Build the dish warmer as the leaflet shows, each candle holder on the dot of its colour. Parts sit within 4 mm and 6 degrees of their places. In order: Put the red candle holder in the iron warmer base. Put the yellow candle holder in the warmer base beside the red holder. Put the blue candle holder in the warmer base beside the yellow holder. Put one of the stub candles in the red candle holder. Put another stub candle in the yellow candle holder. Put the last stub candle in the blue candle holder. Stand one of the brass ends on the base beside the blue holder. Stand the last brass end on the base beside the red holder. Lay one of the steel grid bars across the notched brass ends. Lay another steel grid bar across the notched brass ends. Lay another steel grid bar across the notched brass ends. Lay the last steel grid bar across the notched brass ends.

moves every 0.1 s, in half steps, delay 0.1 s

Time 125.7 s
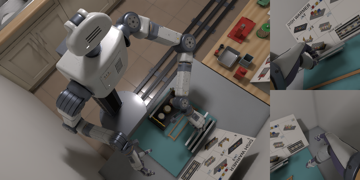C570 R493804255571570504503502400096t515489623i523604625m507605625r490540566l478539560e385801309 L561828303517596479425526560007t515464624i523442625m507442625r491460559l479461554e546763408

L448446544512500514500
L434474555513500515500t502477491r499499498l500499499
L426492562514500517500e503490531
L422502563515500518500e500492528
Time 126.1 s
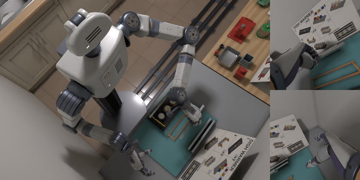C570 R492804255571570504504502400096t515489623i523604625m507605625r490540566l478539560e385801308 L549818313508599487423514562007t515464624i523442625m507442625r490458557l479459552e548759415

L422504563517498520500e499498527
L423506564517498520500r500498499l500499499e496502527
L423506564515500518500e495502525
L423508564515500518500e494504524
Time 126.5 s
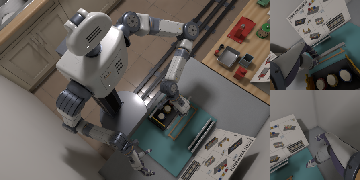C570 R492804255571570504504502400096t515489623i523604625m507605625r490540566l478539560e385800309 L532818328494600498421496562007t515464624i523442625m507442625r490457556l478458551e547758421

L428512560515500518500e493506519
L451526541512500514500
L474536519
L490526506503500503500
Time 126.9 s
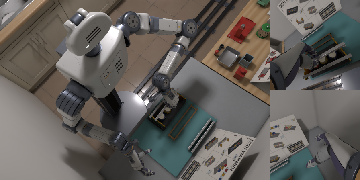C570 R492804255571570504503502400096t515489623i523604625m507605625r490540566l478539560e385800309 L518822339483598507423483561007t515464624i523442625m507442625r490457555l478458551e545761425

hold
L500500500
hold
L500500500
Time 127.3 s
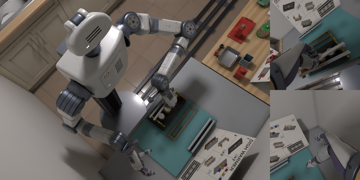C570 R493804255571570504503502400096t515489623i523604625m507605625r490540566l478539560e385800309 L518825339483598508423481561007t515464624i523442625m507442625r490457555l478458551e545761425

hold
hold
L500506500497502500500
L500512500494504500500
L500514500496502498500
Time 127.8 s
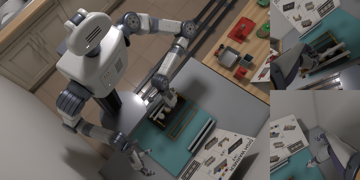C570 R493804255571570504503502400096t515489623i523604625m507605625r490540566l478539560e385800309 L518826339483598507424482562007t515464624i523442625m507442625r490457555l478458551e544762426

L500512500
L500510500
L502510499
L503506497497500497500
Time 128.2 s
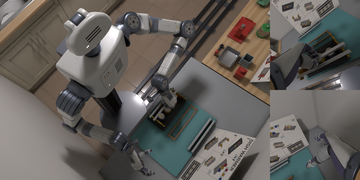C570 R493804255571570504503502400096t515489623i523604625m507605625r490540566l478539560e385800309 L518828339483598506424484562007t515464624i523442625m507442625r490457555l478458551e544763426

L503504497494500492500
L500504500488500486500
L497504503485500482500t502476490i499509497m499510496
L497504503485500482500e489512515
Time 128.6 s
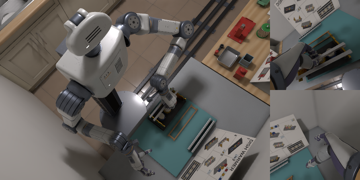C570 R492804255571570504503502400096t515489623i523604625m507605625r490540566l478539560e385800309 L518830339491600500423493563007t515464625i523443625m507443625r490457555l478458551e541765428

L497504503486500483500
L498502501491500489500
hold
hold
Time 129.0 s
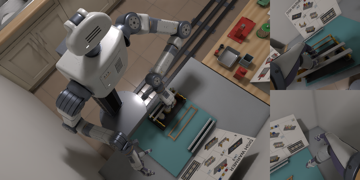C570 R492804255571570504503502400096t515489623i523604625m507605625r490540566l478539560e385800309 L518830339501600491423507563007t515464624i524442625m507442625r490457555l478458551e540767430

Lt501482494i499506498m499508497
Lt500494498i500502499m500503499
Lt500501500i500499500m500499500
Lt500503500i500497500m500497500
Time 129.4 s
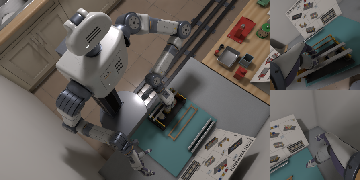C570 R492804255571570504503502400096t515489623i523604625m507605625r490540566l478539560e385800309 L518830339501600491423506563008t515465625i524442625m506442626r490457555l478458551e540767430

Lt500503500i500496500m500496500
hold
Li500499500
Lt500502500i500501500
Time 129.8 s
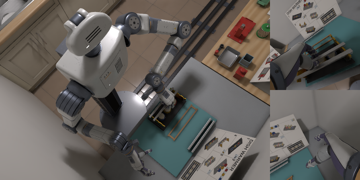C570 R493804255571570504503502400096t515489623i523604625m507605625r490540566l478539560e385800309 L518830339501600491423506563014t515467625i524438625m506438626r490457555l478458551e540767430

L500496500
L500478500
L505458496t500502500
L528454477497500497500t500501500r500501502l500501501e520478486
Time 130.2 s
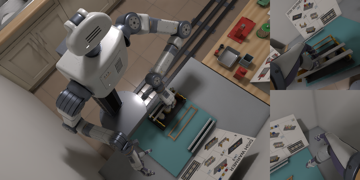C570 R493804255571570504503502400096t515489623i523604625m507605625r490540566l478539560e385800309 L518827339501600491423506563015t515469624i524439625m507438626r490457555l478458551e541766430

L552460456496500495500t501500500i500499500r500502506l501502505e523474475
L569476442495500494500r500502504l500502504e520480470
L575490437495500494500t500499500r500503504l501502504e514488467
L579496436496498493500t500499500r500502504l501501504e513490463
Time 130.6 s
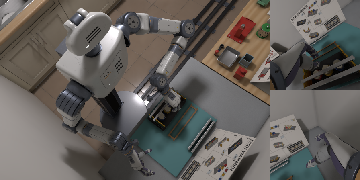C570 R492804255571570504503502400096t515489623i523604625m507605625r490540566l478539560e385801309 L530820329505599488423511563016t515469624i524439625m507438626r490459560l478460555e545761424

L578496434494500492500e512490461
L577498436494500492500l500500503e509492461
L578498437494500492500r500500502e508494460
L577500436494500492500e505496456
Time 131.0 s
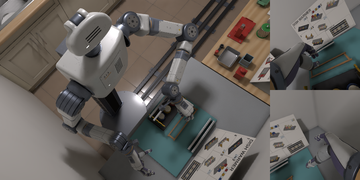C570 R492804255571570504503502400096t515489623i523604625m507605625r490540566l478539560e385800309 L547819314510598485424517562015t515468624i524438625m507438626r490461564l479461559e547759415

L575506437494500492500e503500453
L569526442494498492500r500499501e494510453
L560550453495498494500e487522453
L537576469496500495500e479534463
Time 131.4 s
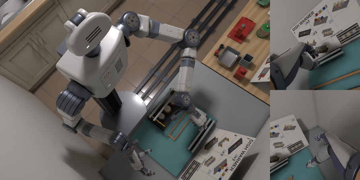C570 R493804255571570504503502400096t515489623i523604625m507605625r490540566l478539560e385800309 L564823301515597481424524561015t515468624i524438625m507438626r490460566l478461559e547761404

L517590486
L503582497
L498562501
L498534501
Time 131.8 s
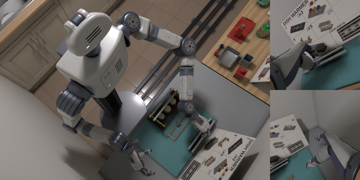C570 R493804255571570504503502400096t515489623i523604625m507605625r490540566l478539560e385801309 L567840297516597480425525561015t515468624i524438625m507438626r490460566l478461559e541769400

hold
hold
hold
hold
L500508500
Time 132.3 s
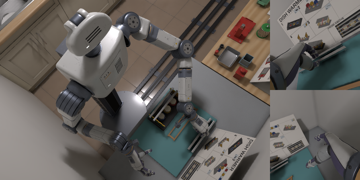C570 R493804255571570504503502400096t515489623i523604625m507605625r490540566l478539560e385801309 L567843298516596479425526561015t515468624i524438625m507438626r490460566l478461559e541770399

L502518499502500499500
L502520499
L502518499
L500514500
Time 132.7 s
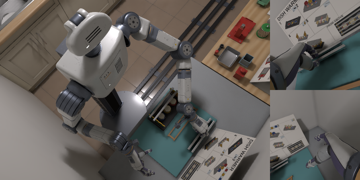C570 R492804255571570504503502400096t515489623i523604625m507605625r490540566l478539560e385801309 L568846297517597480425526561015t515468624i524438625m507438626r490460566l478461559e539772398

L500510500
L500508500
Le502496496
hold
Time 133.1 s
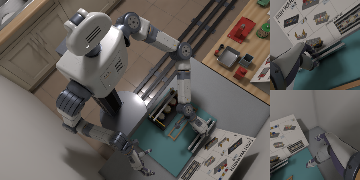C570 R492804255571570504503502400096t515489623i523604625m507605625r490540566l478539560e385801309 L568848297517596480425526561015t515468624i524438625m506439625r490460566l478461559e539772397

hold
hold
hold
hold
hold
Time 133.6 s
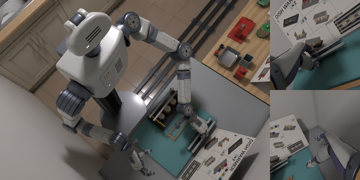C570 R492804255571570504503502400096t515489623i523604625m507605625r490540566l478539560e385800309 L568848297517597480425526561015t515468624i524438625m507438625r490460566l478461559e539772397

Lt500495500i500504500m500505500
L500500500
Lt500495500i500504500m500506500
Lt500496499i499501500m500503499
Lt501487495i498505498m499506496r500500498l501500499
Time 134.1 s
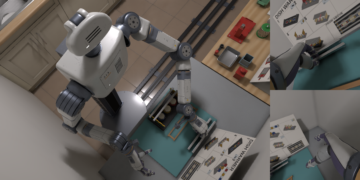C570 R492804255571570504503502400096t515489623i523604625m507605625r490540566l478539560e385800309 L568848297517597480425526561010t515466625i524441625m507441626r490460566l478461559e539772397

Lt502479492i498509497m499510495r500500497l501500497
L500492500t503477491i498510496m499511494
L500474500r500500497l501500497
L502448499i498510496m499511495r500500497l501499498
